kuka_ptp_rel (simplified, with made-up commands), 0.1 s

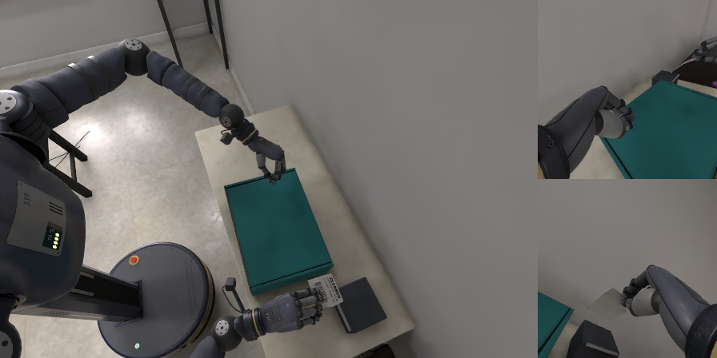R joints 16 45 -41 103 -67 -38 110, 624 -250 217, 88 3 -47, 47 2 88, 0, tips 15 43 123, 20 52 126, 5 53 125, -12 45 120, -27 49 109. L joints 78 45 -99 88 105 -17 10, 614 97 198, -3 -53 -85, -90 39 -21, 0, tips 15 -42 123, 22 -52 125, 4 -50 125, -13 -51 122, -28 -53 109. Torso joints 745. Base. Camera 496 -300 950, 13 47 -88, 97 -26 0

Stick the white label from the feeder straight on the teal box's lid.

R: PTP_REL {A1 0.51, A2 -2.12, A3 -1.93, A4 1.09, A5 0.67, A6 -2.28, A7 -3.09}
